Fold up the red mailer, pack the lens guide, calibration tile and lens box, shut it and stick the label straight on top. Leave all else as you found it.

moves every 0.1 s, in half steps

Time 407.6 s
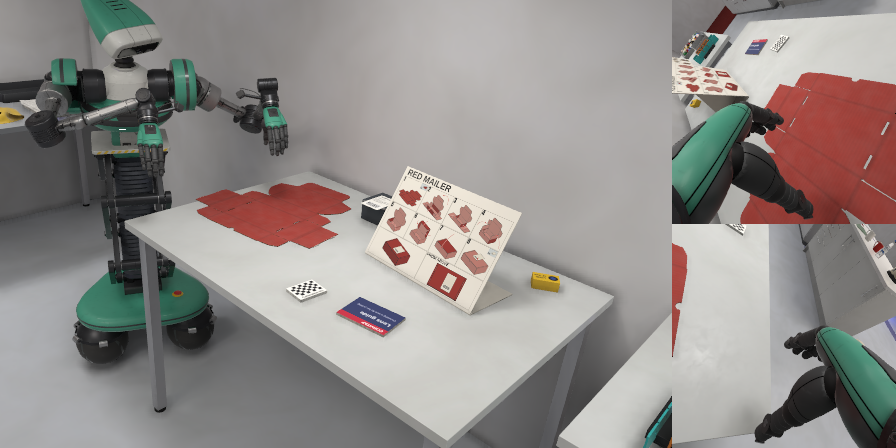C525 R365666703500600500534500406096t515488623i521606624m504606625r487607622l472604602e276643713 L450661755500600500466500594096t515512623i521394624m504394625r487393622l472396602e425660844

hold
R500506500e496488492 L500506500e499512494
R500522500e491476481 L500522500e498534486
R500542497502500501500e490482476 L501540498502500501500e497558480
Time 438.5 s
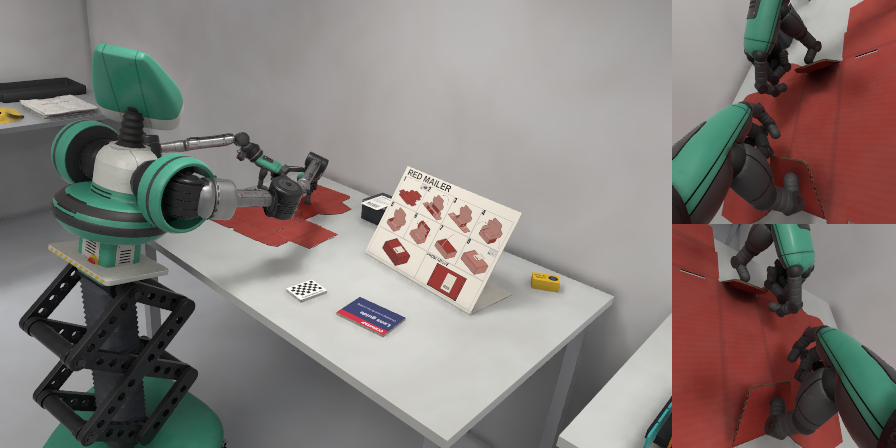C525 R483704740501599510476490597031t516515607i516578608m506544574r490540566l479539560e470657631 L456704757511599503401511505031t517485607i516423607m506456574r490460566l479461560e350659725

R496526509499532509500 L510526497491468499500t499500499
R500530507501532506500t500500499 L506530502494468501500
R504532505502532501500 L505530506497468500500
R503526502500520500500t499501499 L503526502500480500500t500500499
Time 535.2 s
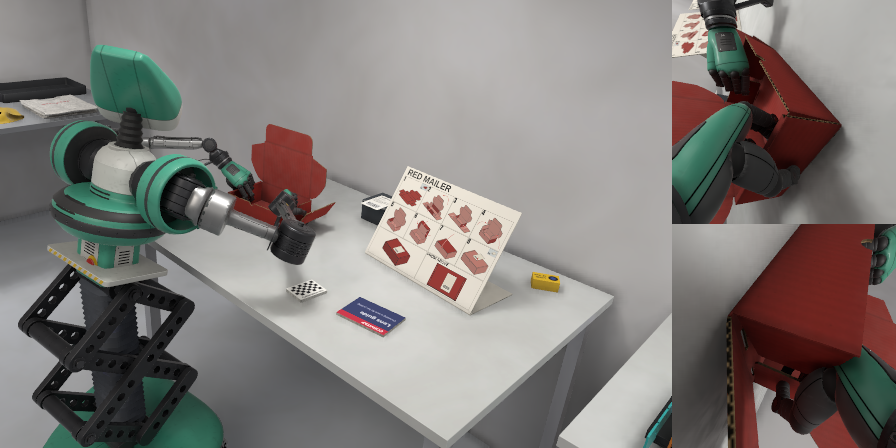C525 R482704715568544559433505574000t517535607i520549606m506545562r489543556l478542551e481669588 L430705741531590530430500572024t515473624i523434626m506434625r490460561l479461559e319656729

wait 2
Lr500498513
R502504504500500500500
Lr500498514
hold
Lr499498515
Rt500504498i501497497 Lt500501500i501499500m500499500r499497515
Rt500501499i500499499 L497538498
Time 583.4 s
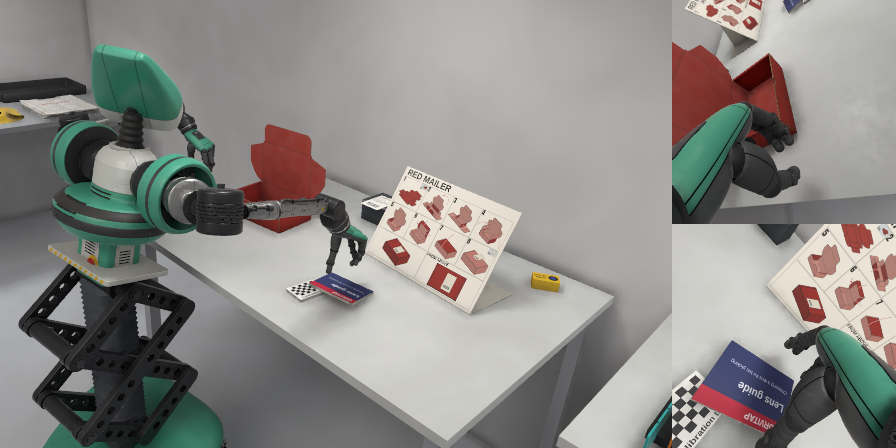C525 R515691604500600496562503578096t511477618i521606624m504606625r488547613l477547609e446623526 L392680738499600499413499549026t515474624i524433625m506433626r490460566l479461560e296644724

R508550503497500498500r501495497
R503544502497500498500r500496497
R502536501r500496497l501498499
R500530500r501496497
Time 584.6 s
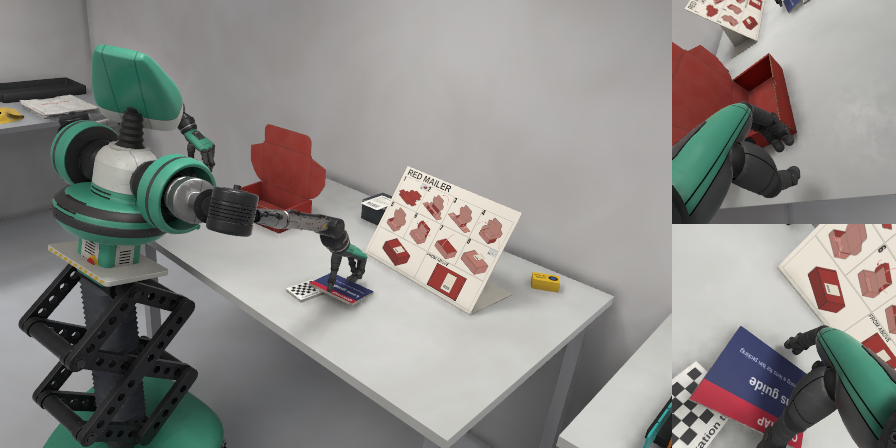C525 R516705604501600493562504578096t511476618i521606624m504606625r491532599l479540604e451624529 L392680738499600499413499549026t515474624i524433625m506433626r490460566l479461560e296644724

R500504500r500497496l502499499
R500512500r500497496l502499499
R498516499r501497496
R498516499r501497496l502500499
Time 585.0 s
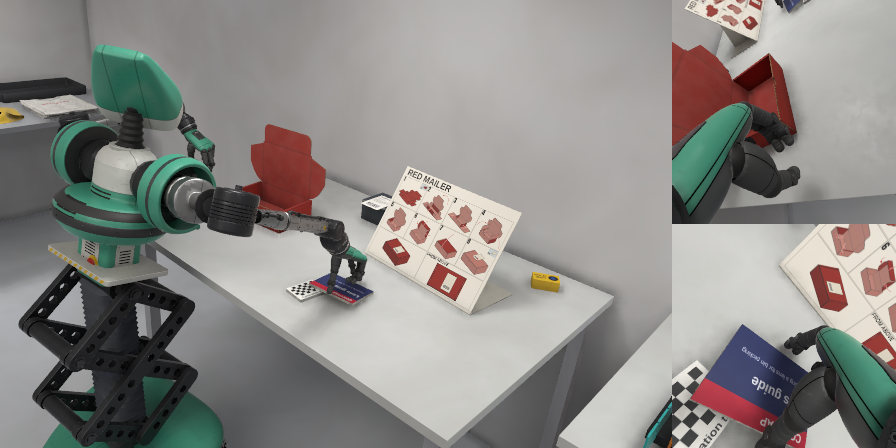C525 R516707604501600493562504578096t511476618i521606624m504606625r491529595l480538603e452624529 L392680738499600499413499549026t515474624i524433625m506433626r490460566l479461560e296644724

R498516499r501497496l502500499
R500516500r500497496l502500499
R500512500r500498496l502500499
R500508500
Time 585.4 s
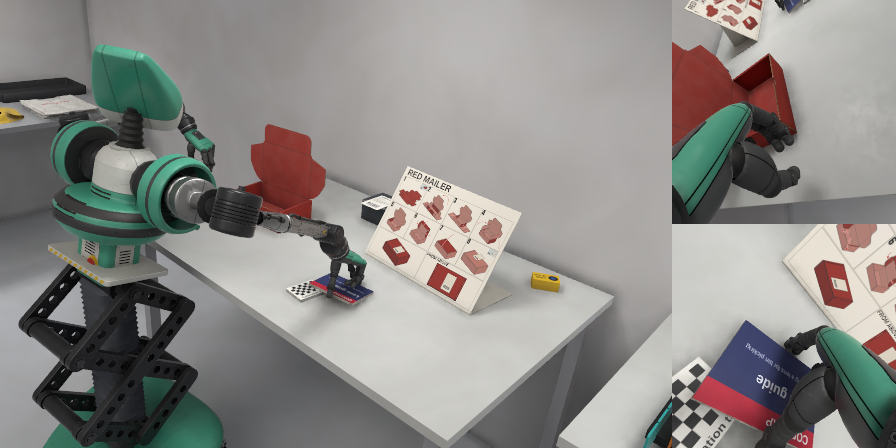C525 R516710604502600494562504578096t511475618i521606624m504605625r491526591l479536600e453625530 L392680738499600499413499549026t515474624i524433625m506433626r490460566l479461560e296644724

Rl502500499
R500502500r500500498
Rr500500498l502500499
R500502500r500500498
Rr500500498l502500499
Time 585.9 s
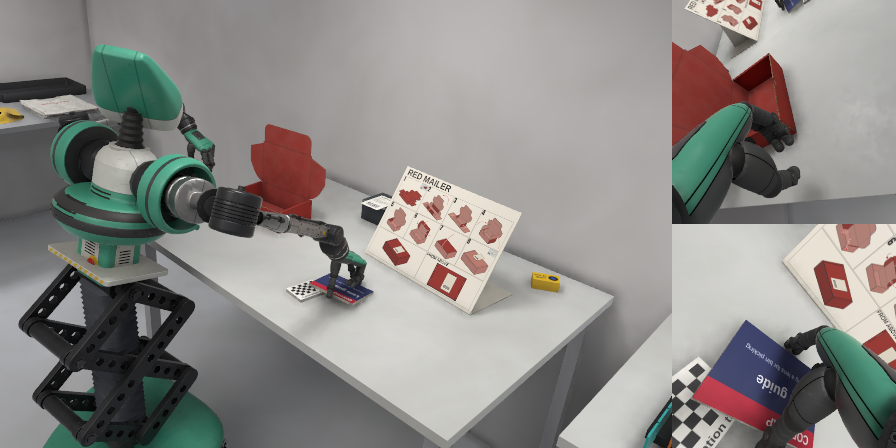C525 R516710604502600494562503578096t511475617i521606624m504605625r491526587l479534598e453624530 L392680738499600499413499549026t515474624i524433625m506433626r490460566l479461560e296644724

Rr500500498
Rr500500498l502500499
R497502498r500500498
R496500495r500500498l502500499
R496498495500500500500r500500498
Rr500500498l502500499
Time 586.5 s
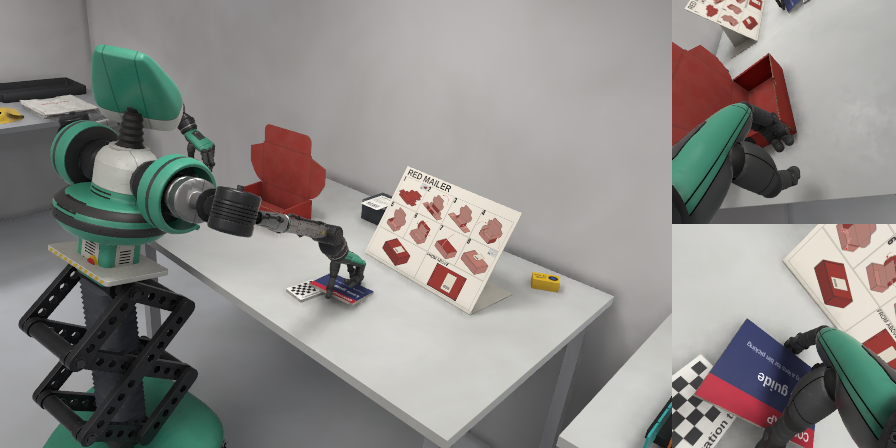C525 R516710604502600494562503578096t511475617i521606624m504606625r491526584l479533596e452624529 L392680738499600499413499549026t515474624i524433625m506433626r490460566l479461560e296644724

Rr500500498
Rr500500498l502500499
R500500500t501503502r500500498
Rt501511505r500500498l502500499
Rt502508504r500500498
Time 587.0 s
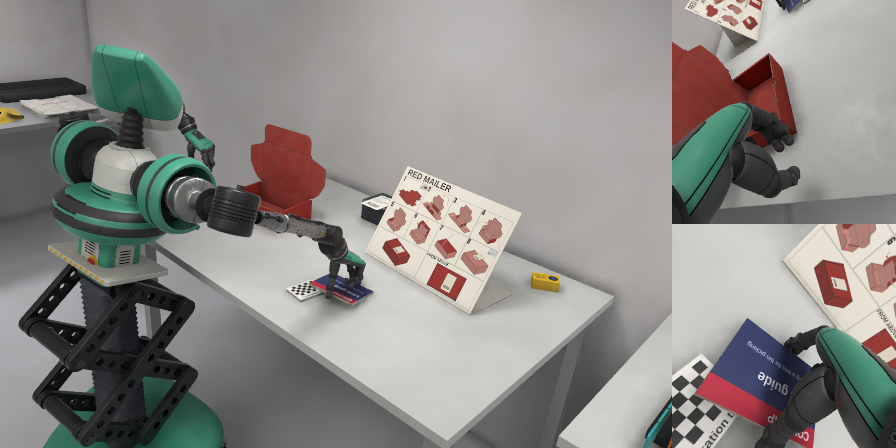C525 R516710604502600494562503578096t512478619i521606624m504606625r491527582l479532595e452624529 L392680738499600499413499549026t515474624i524433625m506433626r490460566l479461560e296644724

Rt501506503r500500498l502500499
Rt501504501
Rt501505502r500500498l502500499
Rt502506502
Rt504507502l502500499
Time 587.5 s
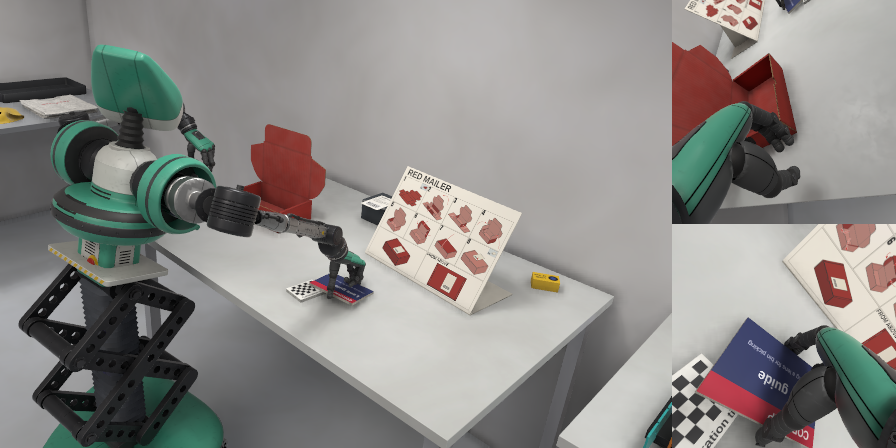C525 R516710604502600494562503578096t514486622i521606624m504606625r491527579l479531593e452624529 L392680738499600499413499549026t515474624i524433625m506433626r490460566l479461560e296644724

Rt503505501r500501499
Rt502503501
Rt500502501i500497501r500501498l502500499
Rt499502501
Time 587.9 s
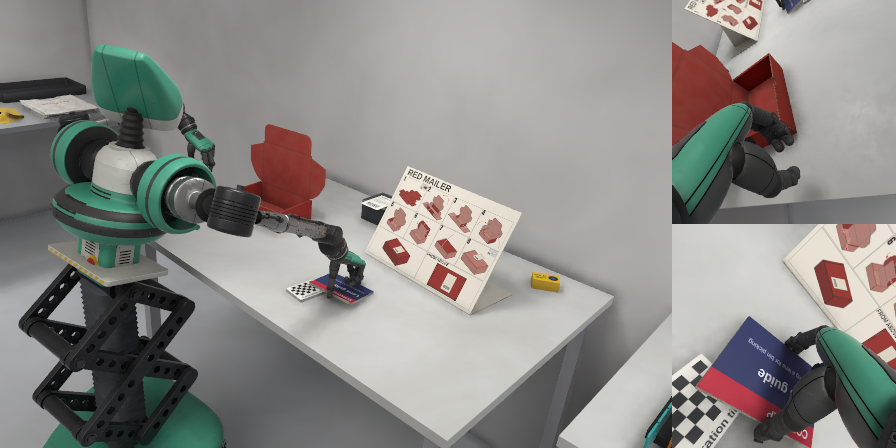C525 R516710604502600494562503578096t516487623i521607624m504606625r491528578l479530592e452624529 L392680738499600499413499549026t515474624i524433625m506433626r490460566l479461560e296644724

Rt501503501i500496502r500500498
Ri500498501r500500498l502500499
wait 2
Ri500499500r500501499l502501499
Ri500498501
Rr500501499
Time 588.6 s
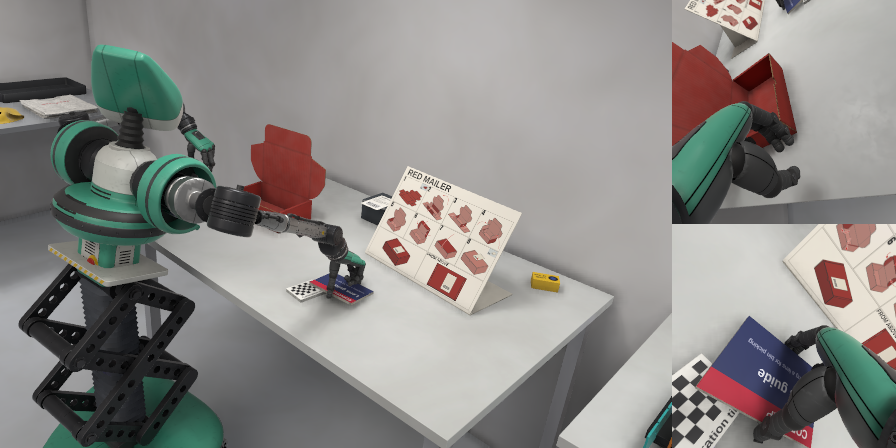C525 R516710604502600494562504578096t516487623i521607624m504606625r491529575l480530590e452624529 L392680738499600499413499549026t515474624i524433625m506433626r490460566l479461560e296644724

Rr500500498l502500499
Rr500500498l502500498
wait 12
Rt500507502i500495502m500494501r500501499l502500498
hold
Rr500501499
Rm500494501r500501499l502500498
Rr500501498
Ri501498501
Rl502500498
hold
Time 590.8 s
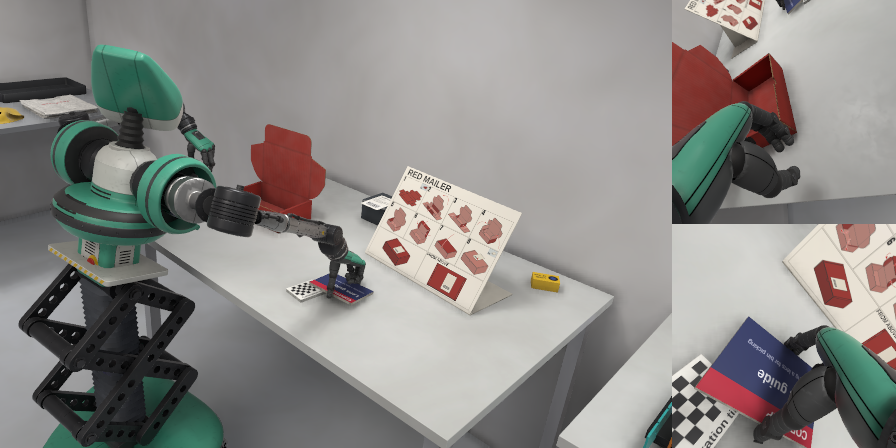C525 R516710604502600494562503578096t516487623i522606624m504605625r491531570l482529583e452624529 L392680738499600499413499549026t515474624i524433625m506433626r490460566l479461560e296644724

hold
R500498500i499497501m500497500r499501499l502500498
R500496500
R500494500r500501499
R500492500i499496501m500495500r500501499l502500498
R500488500m500494501r500501499
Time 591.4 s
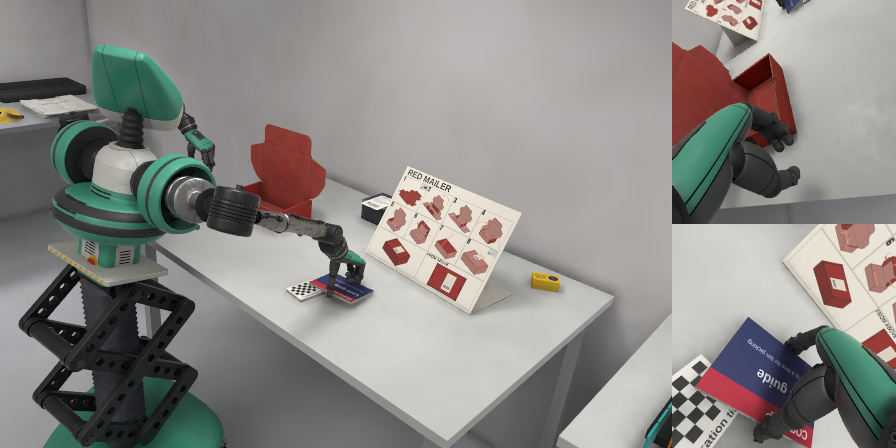C525 R516709604502600494562504578096t516488623i521606624m504605625r491532568l482529581e452624529 L392680738499600499413499549026t515474624i524433625m506433626r490460566l479461560e296644724

R500486500i500495502
R500484500
R500484500
R500482500
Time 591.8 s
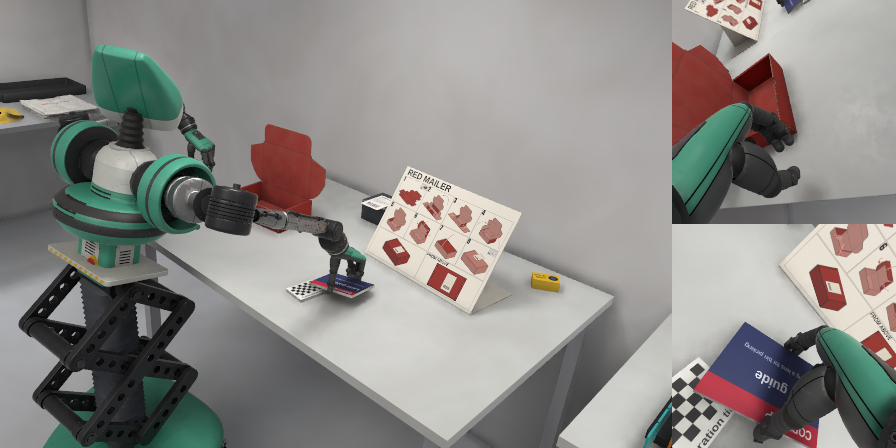C525 R516706604502600494562503578096t517487623i521604625m504604625r491533567l482529580e451623529 L392680738499600499413499549026t515474624i524433625m506433626r490460566l479461560e296644724

R500482500
R500482500
R498486499i500501499m500502499l502500499
R498492499
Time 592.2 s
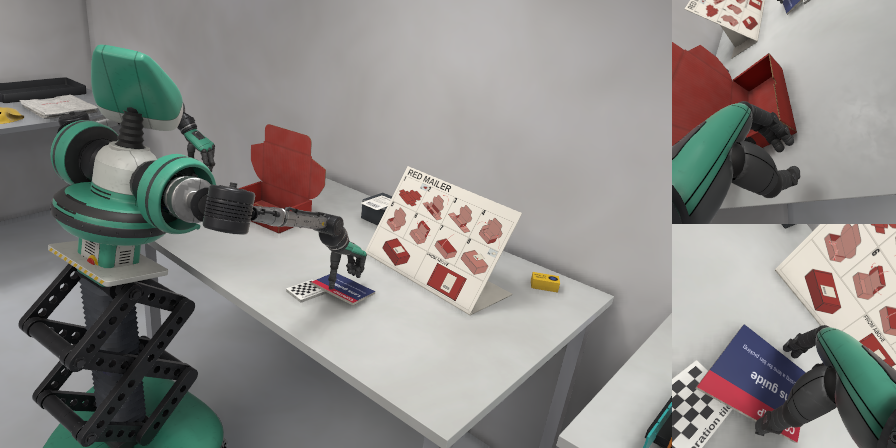C525 R516703604502600494562503578091t517494625i521601626m504600626r491533567l483529580e450622528 L392680738499600499413499549026t515474624i524433625m506433626r490460566l479461560e296644724

hold
Ri500498501
Ri500499501l501501496
R503502502499502502500i500500501
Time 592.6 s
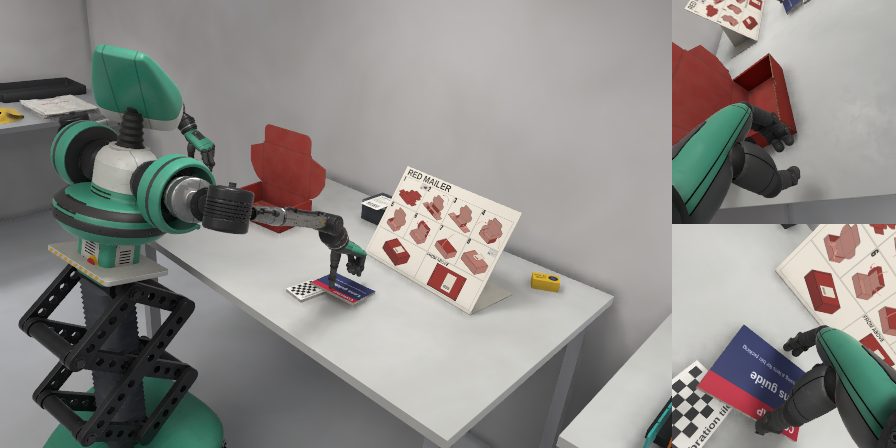C525 R516702604502600494562504578093t517494625i521601626m504602625r491533567l483529579e449622528 L392680738499600499413499549026t515474624i524433625m506433626r490460566l479461560e296644724

R507506507498504503500i500501500l501501496
R510508510499504504500l501500496
R512508511499504504500l501500496
R507506507l501501496
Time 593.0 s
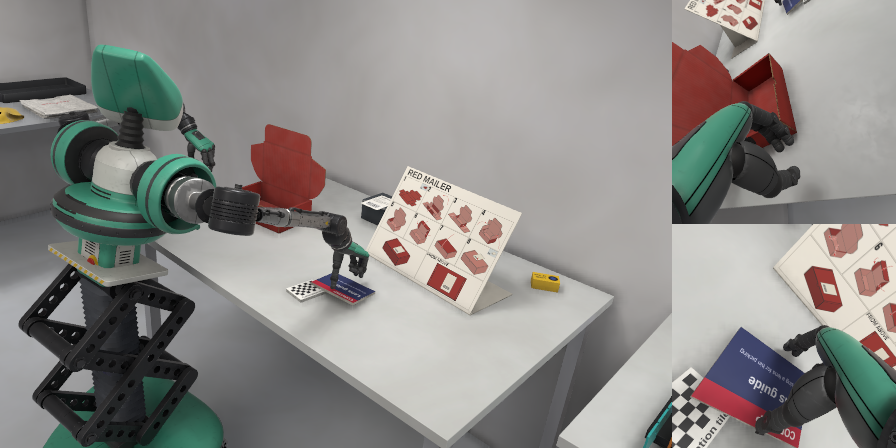C525 R518704605499600493564506576093t517494625i521602626m504602625r491533567l482529574e453624530 L392680738499600499413499549026t515474624i524433625m506433626r490460566l479461560e296644724

R503502502499502502500l501501496
Rl501501496
Rl501501496
Rl501501496
Rl501502496
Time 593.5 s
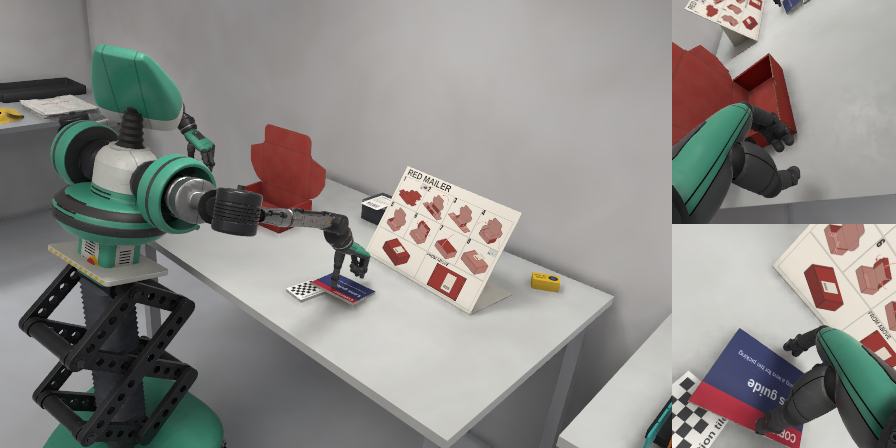C525 R518704606498600493565507576093t517494625i521602625m504602625r491533567l481531568e454624530 L392680738499600499413499549026t515474624i524433625m506433626r490460566l479461560e296644724

Rl501502496
Rl501502497
Rl500502497
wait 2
Rt498489497i500503499m500503500
Rt497480492
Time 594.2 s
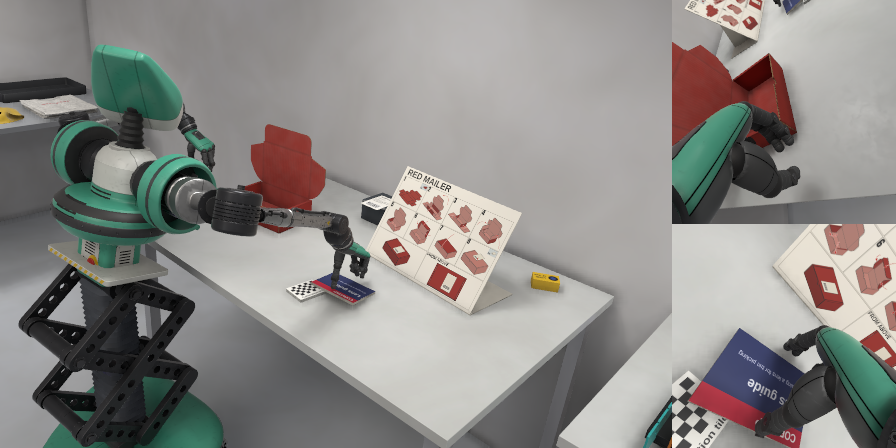C525 R518704606498600493565507576096t516489623i521603625m504604625r491533567l480534563e454624530 L392680738499600499413499549026t515474624i524433625m506433626r490460566l479461560e296644724

Rt497480492
hold
hold
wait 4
R500504497
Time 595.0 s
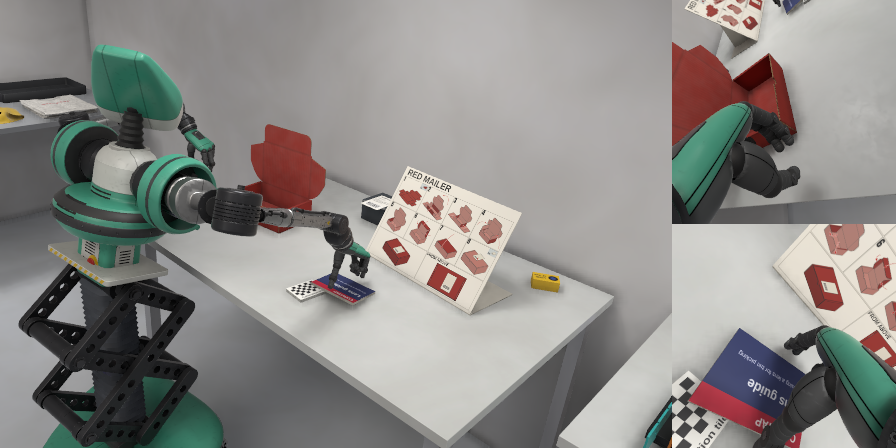C525 R518704606498600493565507576096t513475618i521604625m504605625r491533567l480534563e454624530 L392680738499600499413499549026t515474624i524433625m506433626r490460566l479461560e296644724

R500510497
R500516497
R498518499
R498518499
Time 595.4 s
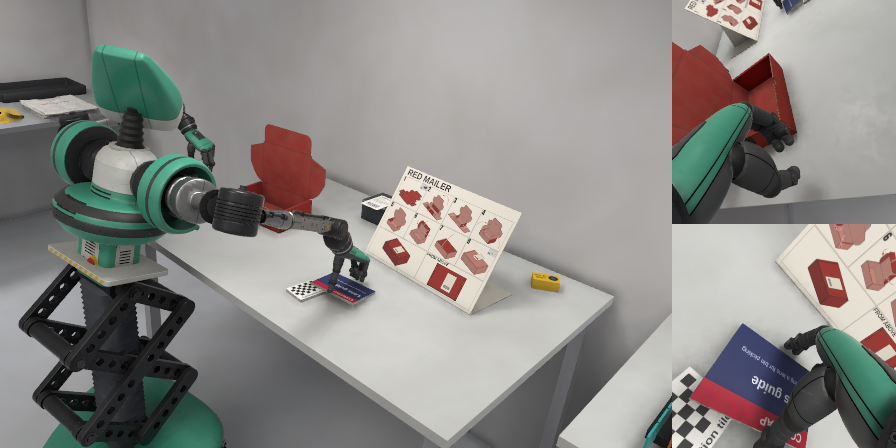C525 R518707605498600493565507576096t513475617i521604625m504605625r491533567l480534563e454625530 L392680738499600499413499549026t515474624i524433625m506433626r490460566l479461560e296644724

R498518499
R498516499
hold
R498506499
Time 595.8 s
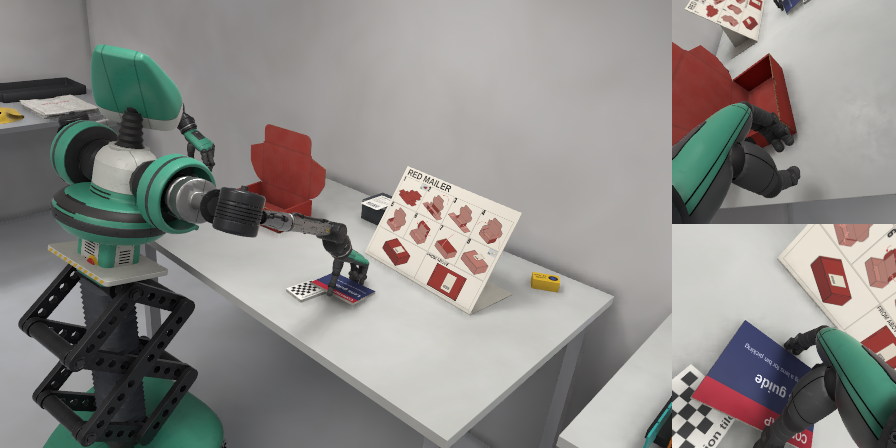C525 R518710605499600493565506576096t513474617i521604625m504605625r491533567l480534563e455625531 L392680738499600499413499549026t515474624i524433625m506433626r490460566l479461560e296644724

Rm500500501
Rm501500502
R498504499m501501502
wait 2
Rm500501500
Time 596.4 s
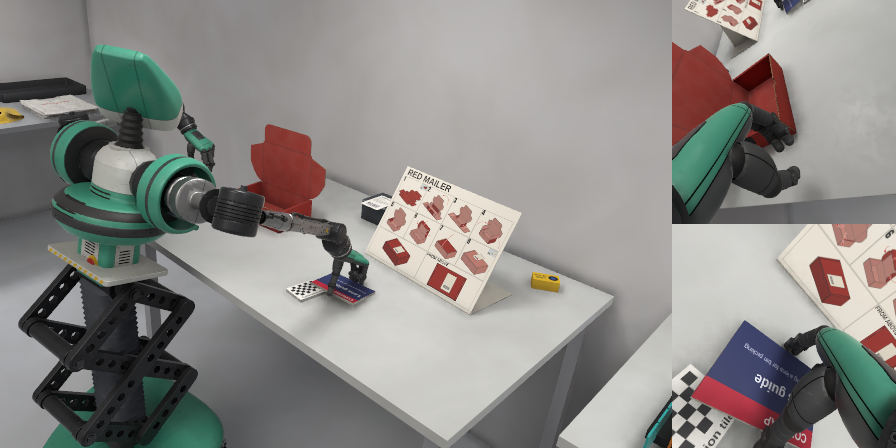C525 R518709605499600494565505576096t513474617i521604625m504605626r491533567l480534563e454625531 L392680738499600499413499549026t515474624i524433625m506433626r490460566l479461560e296644724

R500500500500500500500
R497500498
hold
R497498498
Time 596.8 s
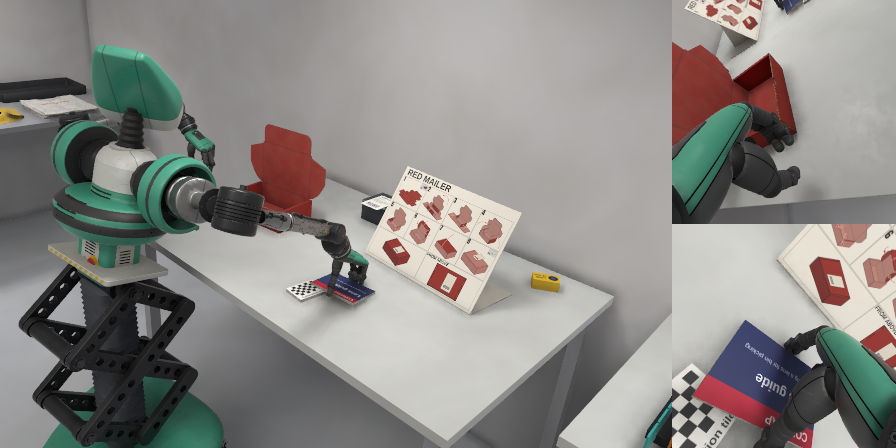C525 R517709605500600494565505576096t513474617i521604625m504607626r491533567l480534563e454624530 L392680738499600499413499549026t515474624i524433625m506433626r490460566l479461560e296644724

R498498499
hold
hold
Rt501511505
Rt502511505
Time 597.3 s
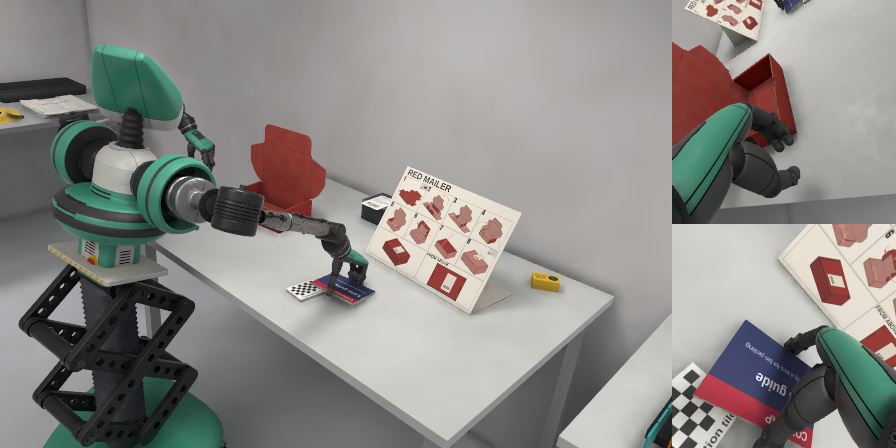C525 R517709605499600494565505576096t514479619i521604625m504606626r491533567l480534563e454624530 L392680738499600499413499549026t515474624i524433625m506433626r490460566l479461560e296644724

Rt503513506
Rt502508503
Rt501506502
Rt502507502i501500500
